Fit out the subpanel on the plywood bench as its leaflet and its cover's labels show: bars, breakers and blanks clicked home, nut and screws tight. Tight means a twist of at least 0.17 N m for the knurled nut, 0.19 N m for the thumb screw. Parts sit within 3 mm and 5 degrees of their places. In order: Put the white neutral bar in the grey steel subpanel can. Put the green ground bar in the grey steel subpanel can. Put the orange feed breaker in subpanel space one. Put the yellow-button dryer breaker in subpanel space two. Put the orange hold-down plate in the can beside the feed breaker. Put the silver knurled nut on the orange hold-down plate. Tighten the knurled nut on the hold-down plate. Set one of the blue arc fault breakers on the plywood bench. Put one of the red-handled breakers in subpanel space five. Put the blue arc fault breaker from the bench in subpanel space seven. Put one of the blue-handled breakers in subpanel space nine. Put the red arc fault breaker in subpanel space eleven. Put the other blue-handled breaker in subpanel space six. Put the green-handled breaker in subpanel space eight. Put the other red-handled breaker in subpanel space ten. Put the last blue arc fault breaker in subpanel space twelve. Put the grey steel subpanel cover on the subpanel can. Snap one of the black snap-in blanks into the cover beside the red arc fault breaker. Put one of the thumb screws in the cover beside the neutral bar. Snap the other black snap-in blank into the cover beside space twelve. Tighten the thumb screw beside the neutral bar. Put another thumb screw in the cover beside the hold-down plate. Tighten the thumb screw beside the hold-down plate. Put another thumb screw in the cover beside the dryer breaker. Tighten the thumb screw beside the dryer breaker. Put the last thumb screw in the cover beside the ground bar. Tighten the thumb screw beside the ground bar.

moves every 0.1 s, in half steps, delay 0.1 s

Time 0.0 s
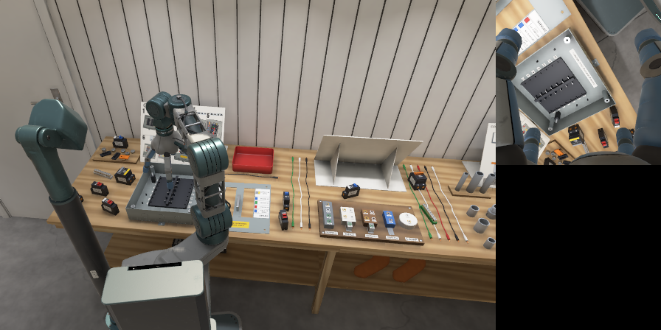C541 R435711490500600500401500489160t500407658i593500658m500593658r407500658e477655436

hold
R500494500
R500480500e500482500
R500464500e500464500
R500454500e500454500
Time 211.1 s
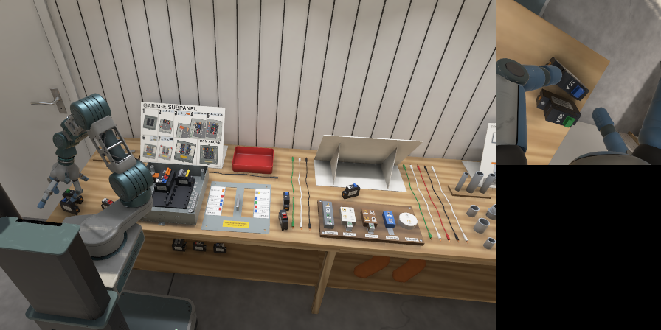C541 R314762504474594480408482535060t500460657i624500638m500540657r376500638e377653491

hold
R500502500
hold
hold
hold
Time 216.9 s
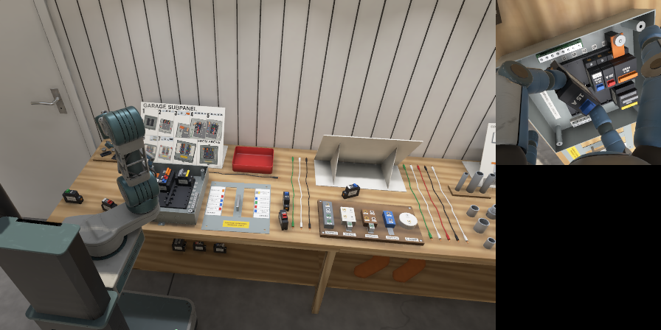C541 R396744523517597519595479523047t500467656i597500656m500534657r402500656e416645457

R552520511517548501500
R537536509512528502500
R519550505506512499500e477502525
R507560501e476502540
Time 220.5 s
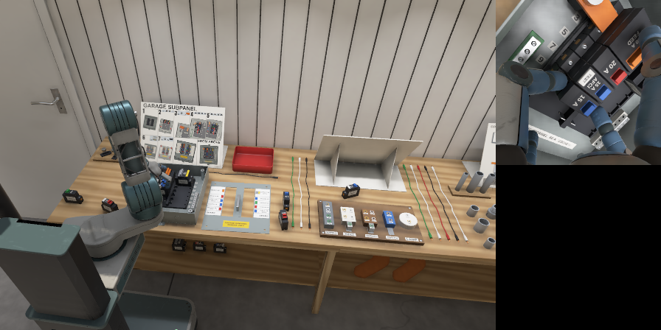C541 R407770527524594523597478489047t500469655i597500656m500535657r402500656e405649476

hold
R503498500499498502500
R503496500m500475490
R502492501
R500490500
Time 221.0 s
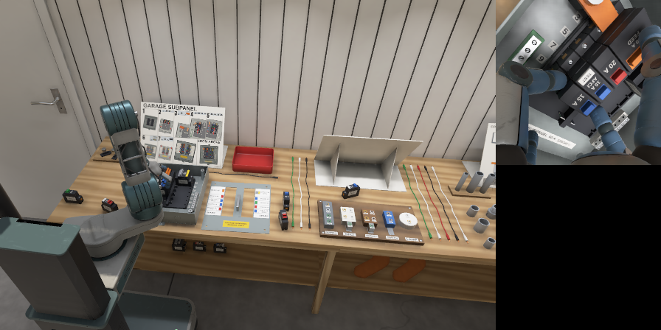C541 R408770527523595523597479490047t500468656i597500656m500534657r402500656e406649475

R500490500
Rt500515494m500477490
hold
hold
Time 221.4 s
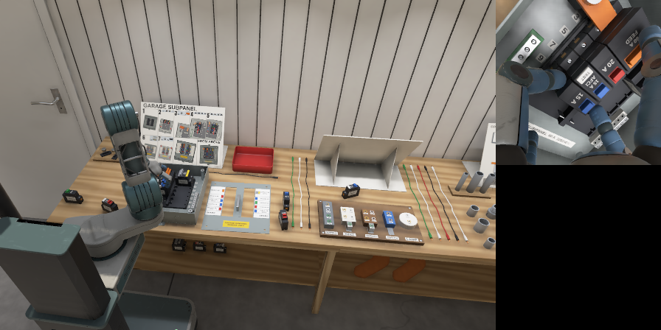C541 R408770527523595523597479490047t500467656i597500656m500533657r402500656e406648475

R500498500t500508497m500488496e501504493
R500502500t500499500m500499500e502508494
Rt500498500m500502500e502504494
R500494500t500499500m500501500
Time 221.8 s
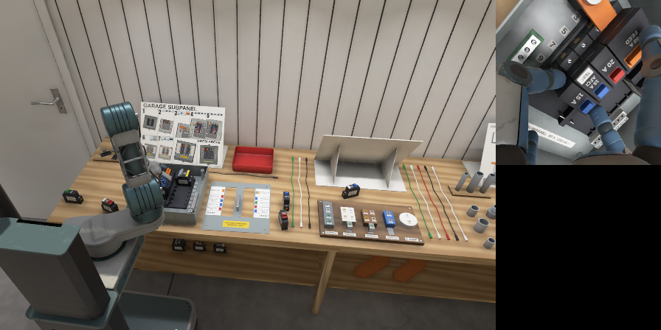C541 R408770527524594523597478490049t500465656i597500656m500534657r402500656e406649474

R498466499t500498500m500503500e517494462
R492440497498494499500t500498500m500503500
R480444489493472492500i508500496m500504500r492500496
R464468487486448486500t500497501i515500492m500503500r485500492
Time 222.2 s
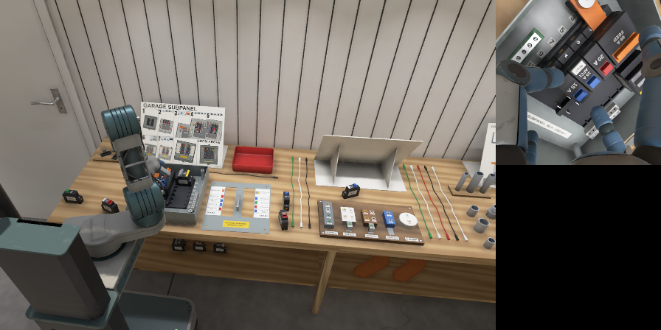C541 R406760526523594523597476498055t500463656i598500656m500537657r401500655e410647465

R455488482481436482500i517500490r485500491e490500490
R453496478481432482500t500498501i514500490m500502500r486500490
R453498478480432484500i509500493r487500490
R452500483480434484500t500499500i510500492
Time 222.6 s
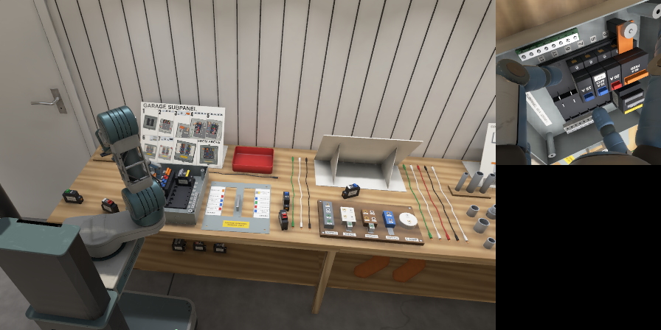C541 R396758521524594522582468548059t500461657i616500645m500540657r383500644e408647464

R455502482480434484500r493500495
R455500479481434485500i505500495
R455500479481434485500
R454500481480436484500
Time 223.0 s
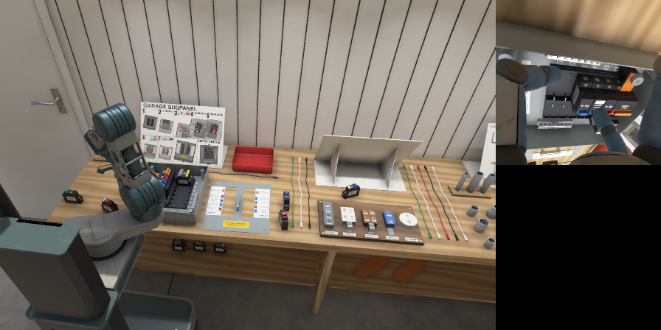C541 R386758517525595521544470584061t500460657i623500639m500540657r376500638e404647466

R454500481480436484500
R454500481480434487500
R455502479480434487500
R455502479478434485500
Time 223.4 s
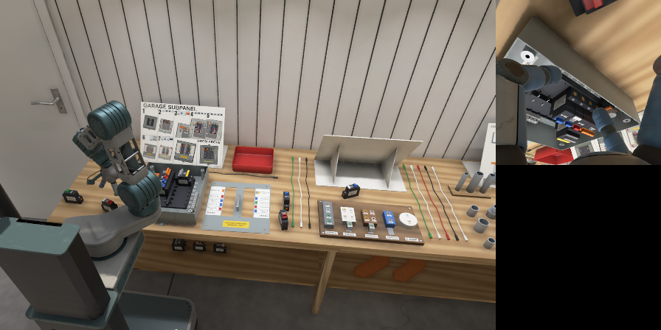C541 R377758513526595520495481598061t500460657i624500639m500540657r376500638e400647469

R454500481478434485500
R454500481480436487500
R455500479480436487500
R454500481478434485500
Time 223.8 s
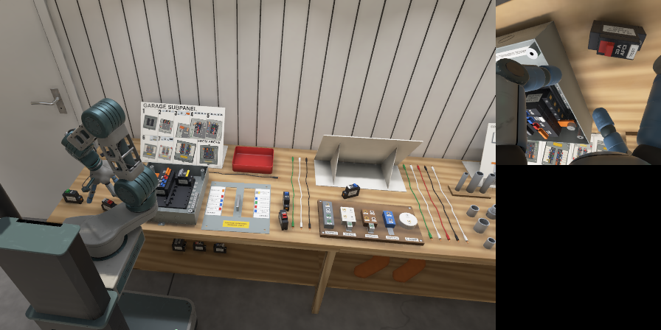C541 R367758509527595518448499585061t500460657i624500639m500540657r376500638e394647473

R454500481478434485500
R457502481480438487500
R464514484483448489500
R473524489488462493500
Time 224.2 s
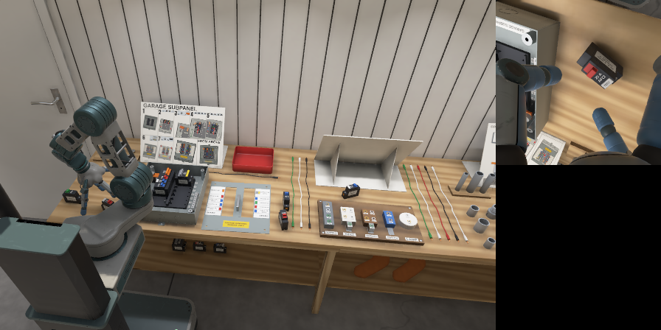C541 R358759505529594517416516552061t500460657i624500639m500540657r376500638e386648475

R487518494492480497500
hold
hold
R500500500
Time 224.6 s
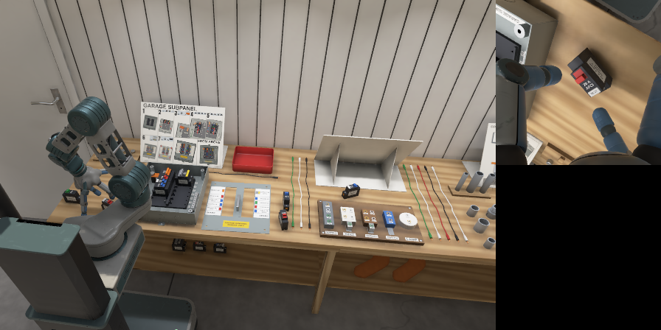C541 R356762504529594516412519544061t500460657i624500639m500540657r376500638e383648476

hold
hold
R500498500
R500494500
hold
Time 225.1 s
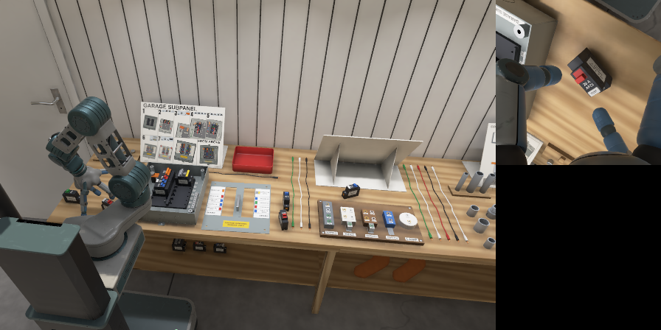C541 R356761504529594516412519544061t500460657i624500639m500540657r376500638e383648476

hold
hold
R500520500
R501542498500498500500
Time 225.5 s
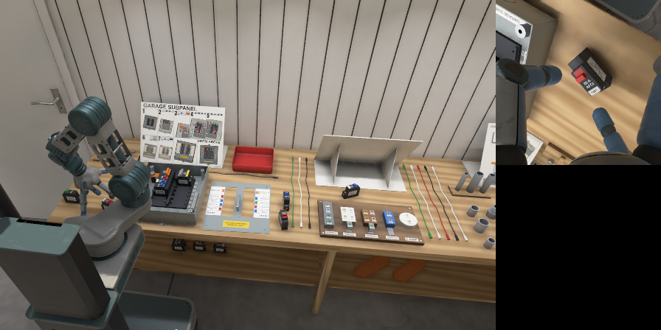C541 R356763504528595516412519544061t500460657i624500639m500540657r376500638e382648477

R501544498e471516505
R500536500e478516503
R502530501
R500526500
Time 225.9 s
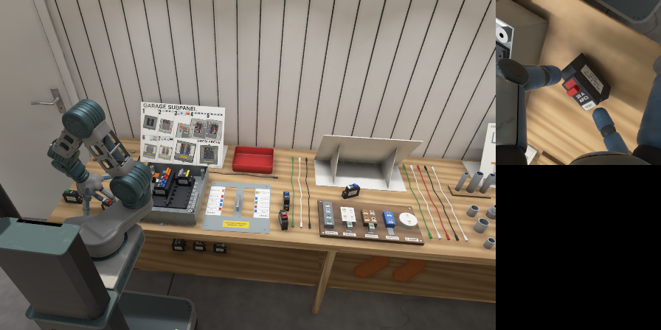C541 R356771504529594516412519543061t500460657i624500639m500540657r376500638e376652478

R500516500
hold
hold
R500500500t500505500m500495500
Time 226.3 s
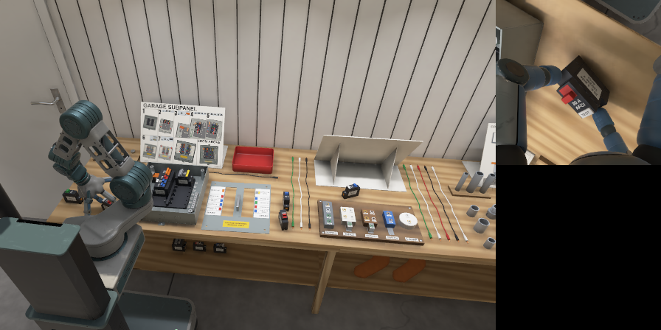C541 R356773504529594516412519543061t500460657i624500639m500540657r376500638e374652478

Rt500511500m500489500
Rt500508500m500492500
Rt500502499m500493498
Rt500505498i498500502m500490497r503500502
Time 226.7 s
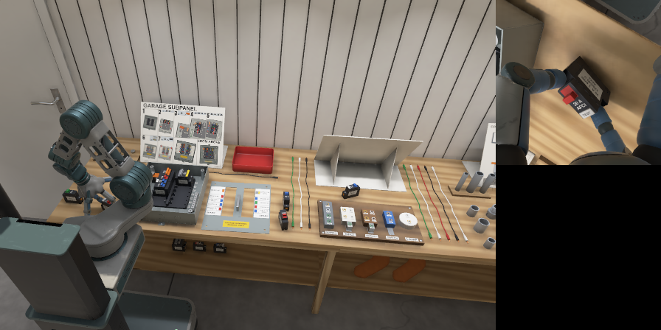C541 R356773504529594516412519543049t500466658i624500639m500535658r376500638e375652478

Rt500508497i496500504m500488496r504500504
Rt500509497i495500504m500488496r506500505
Rt500510497i495500504m500487496r507500505
R500500500t500511497i496500503m500485495r506500505
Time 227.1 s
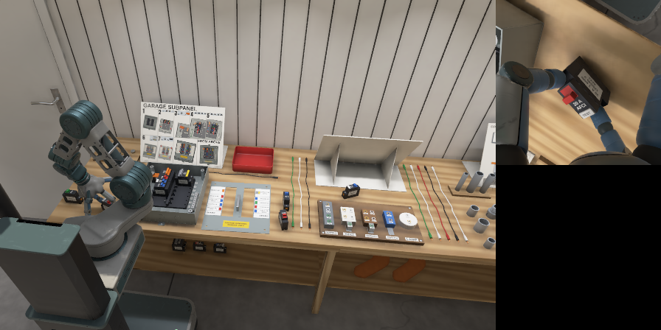C541 R356773504529594516412519543048t500466657i619500643m500534657r382500643e374652478

R500496500i493500505m500484495r507500505
R500488500t500512496i493500505m500483494r507500505
R500476500t500513495i493500505m500482493r504500503
R500464500t500514495i493500505m500481493r504500503
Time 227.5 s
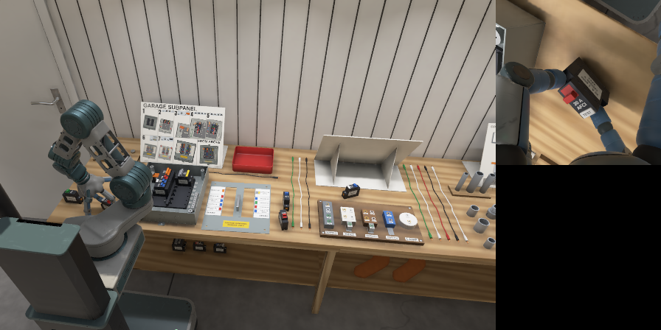C541 R356770504528595516412519543048t500467657i612500648m500534657r390500649e377651478

R500450500i494500504m500479492r503500502
R500444500t500515494m500478491r502500501
R500462500
Rt500517493i497500501m500476490r502500501
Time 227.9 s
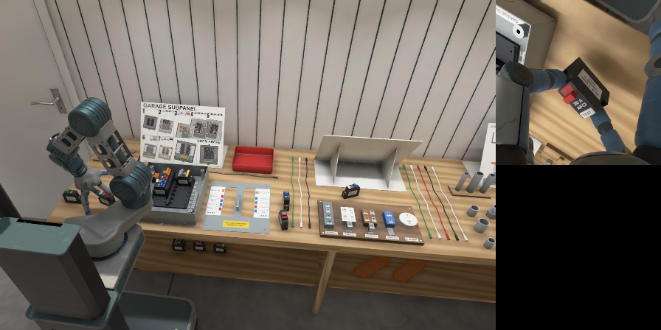C541 R356761504528595516412519543048t500467657i606500652m500534657r392500651e384648476

Rt500518493i497500502m500475489r504500502
Ri496500502m500474489r505500503
R502492501i495500503r506500503
R509460502500498500500
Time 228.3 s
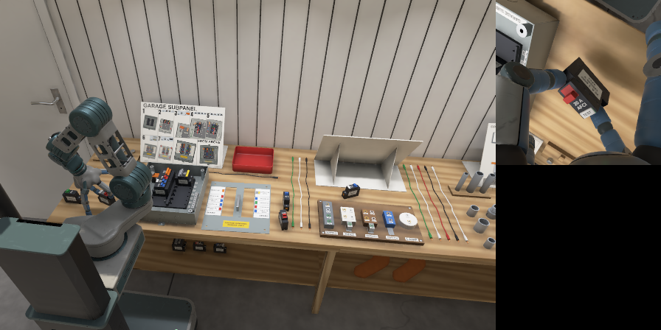C541 R356760504528595516412519543047t500467657i602500654m500533657r397500653e384648476

R523434506500492500500r504500502
R557448515497478500500r504500502
R590478525494464501500
R607494529493458499500e587496449
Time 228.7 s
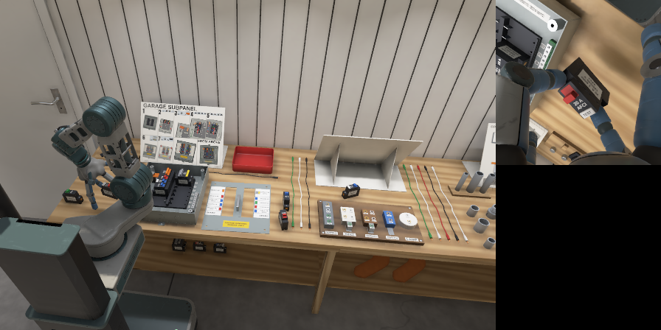C541 R367750508525595518406519529047t500467657i599500655m500533657r401500655e401646471

R610498529494460498500e571500436
R610498529498476499500e551500439
R608500532500490500500e535500446
R605500532e522500459
